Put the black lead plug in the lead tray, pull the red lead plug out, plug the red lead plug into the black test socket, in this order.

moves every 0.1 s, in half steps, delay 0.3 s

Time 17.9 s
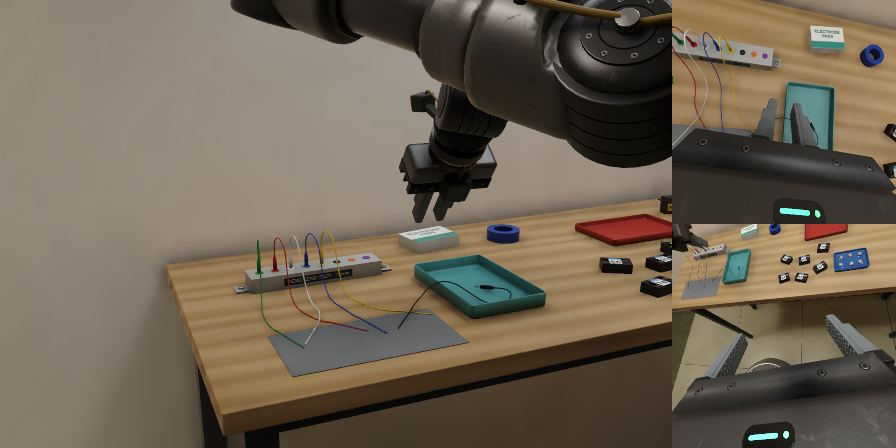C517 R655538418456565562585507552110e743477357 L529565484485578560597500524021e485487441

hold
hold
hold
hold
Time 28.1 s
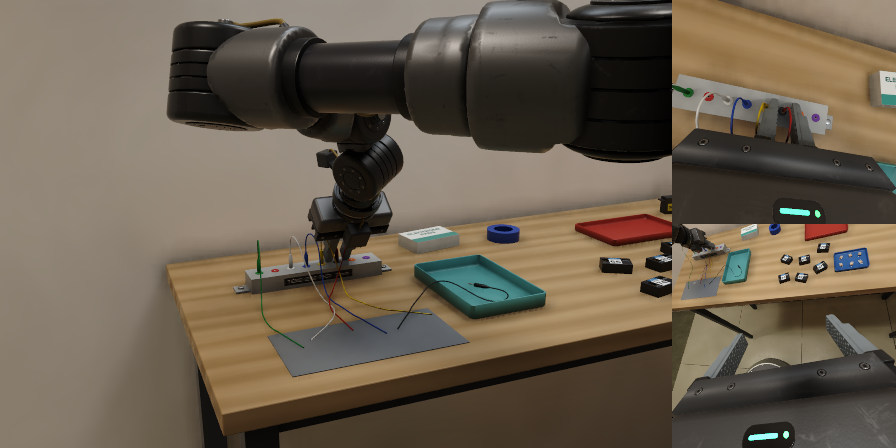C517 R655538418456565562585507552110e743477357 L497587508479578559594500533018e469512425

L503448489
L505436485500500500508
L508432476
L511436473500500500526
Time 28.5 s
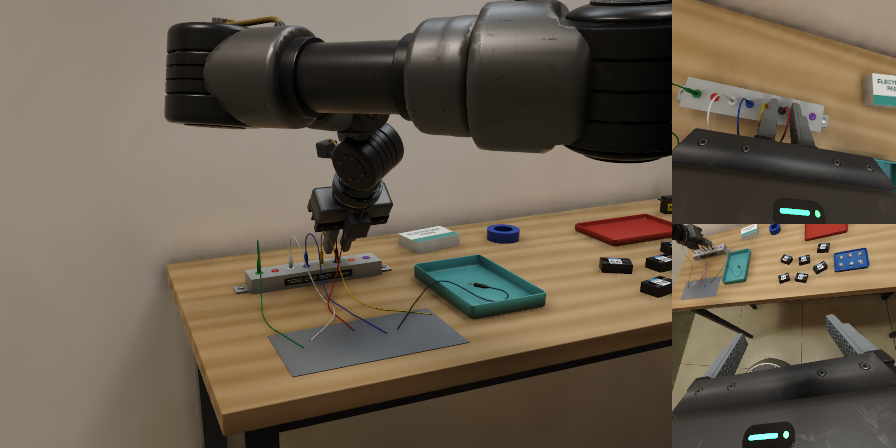C517 R655538418456565562585507552110e743477357 L497582507479578559594500533018e468511424

L508456479
L505480487
L503492492
L502492493
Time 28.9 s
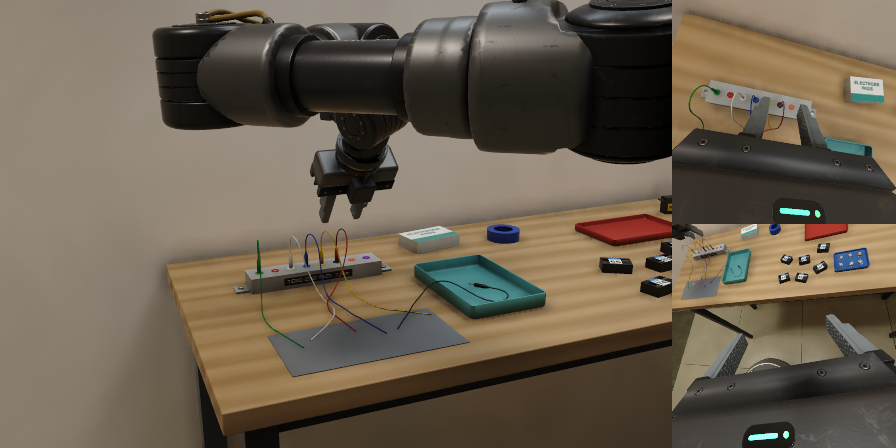C517 R655538418456565562585507552110e743477357 L499568502480578560595500533044e467510422

L503492492
L503492492
L503492492
L500492492
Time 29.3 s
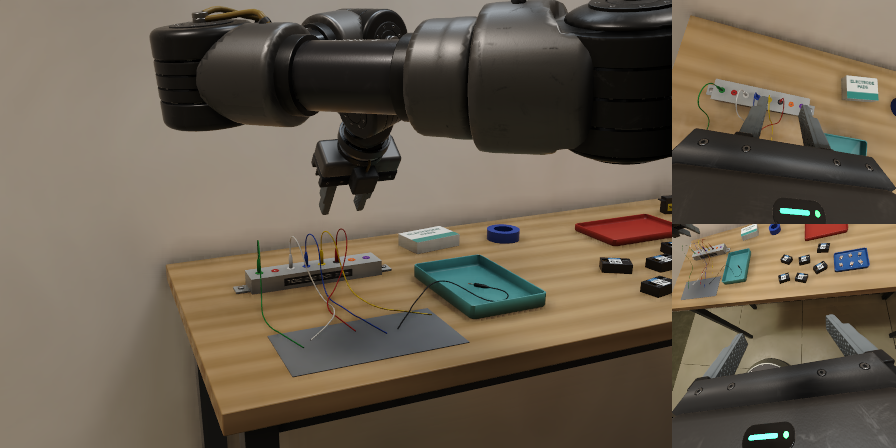C517 R655538418456565562585507552110e743477357 L499565500479578560594500533044e467510421

L500492492e500492500
Re500498500 L503492492e500482500
Re499498499 L505492490e500480500
L505492490e501482499
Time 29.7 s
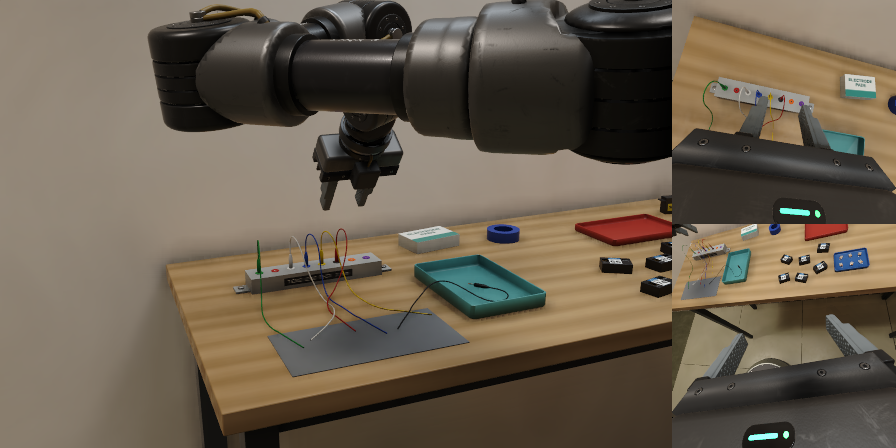C517 R655538418456565562585507552110e743477357 L499563498479578560594500533044e467510421

Re499498499 L503490492e500480500
L503490492500500500511e501478499
Re499498499 L505486485e500470497
L506478483e502460493
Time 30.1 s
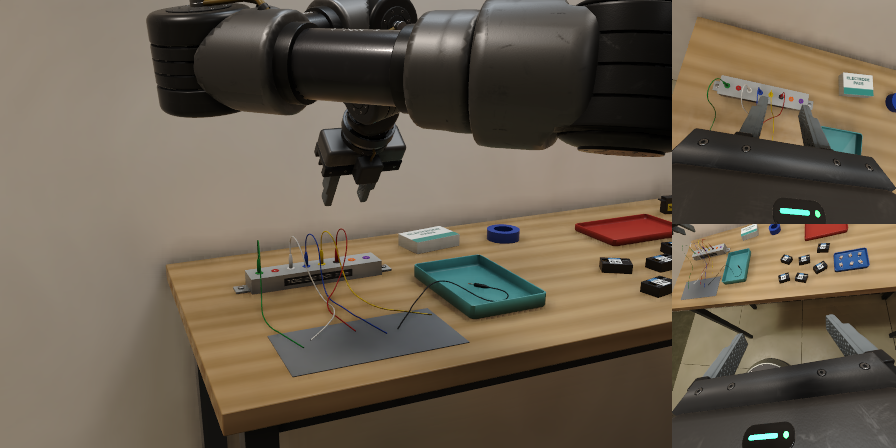C517 R655538418456565562585507552110e743477357 L500561497479578560594500533044e467506421

L509478480e502458493
L508476482501500501505e503460494
L506482483e502466493
L503490489e502480496
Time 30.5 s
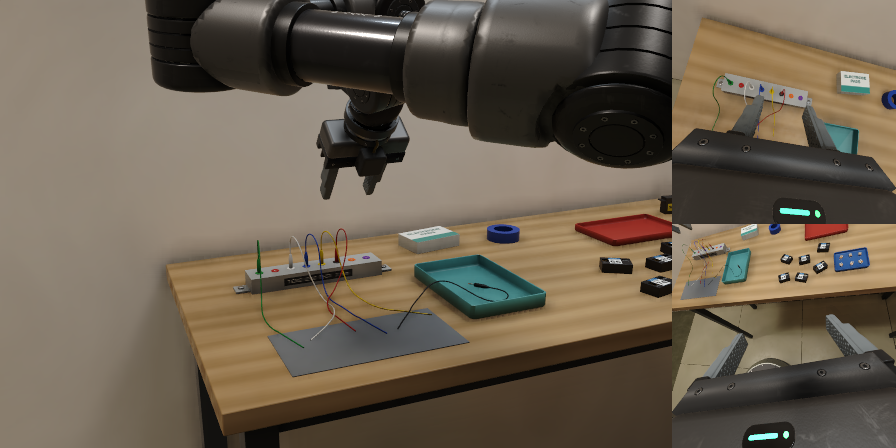C517 R655538418456565562585507552110e743477357 L501557493479578559594500533055e466500420

L502496496
hold
hold
hold
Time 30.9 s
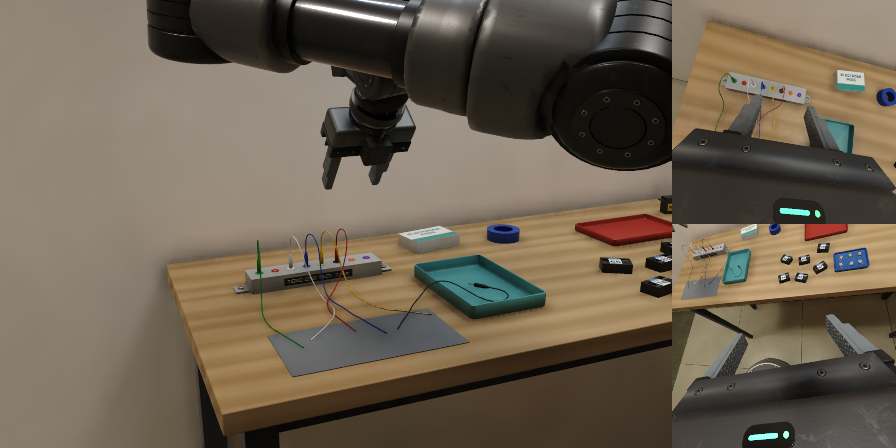C517 R655538418456565562585507552110e743477357 L503553490479577560594500533060e467494418

hold
L500502500
hold
hold
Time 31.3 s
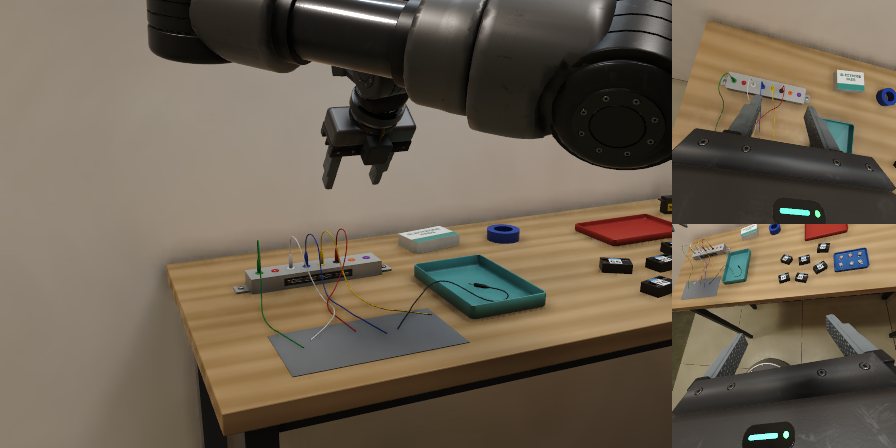C517 R655538418456565562585507552110e743477357 L503553490479577560594500533060e467494419

hold
hold
hold
hold
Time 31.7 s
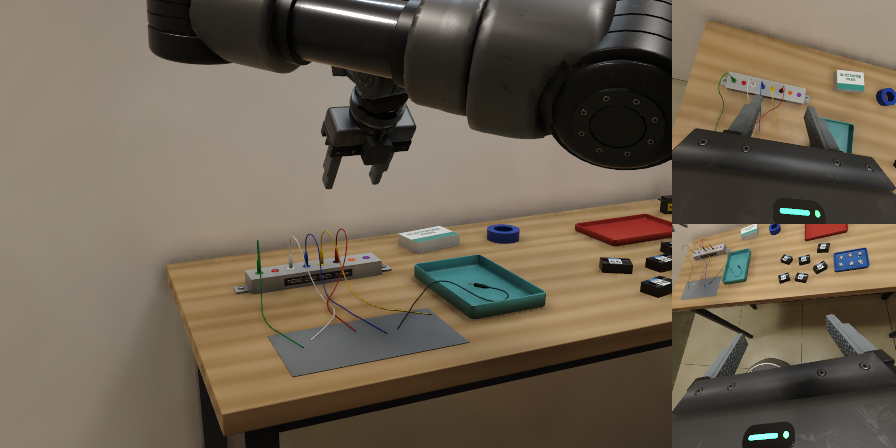C517 R655538418456565562585507552110e743477357 L503553491479577560594500533060e467494419

done
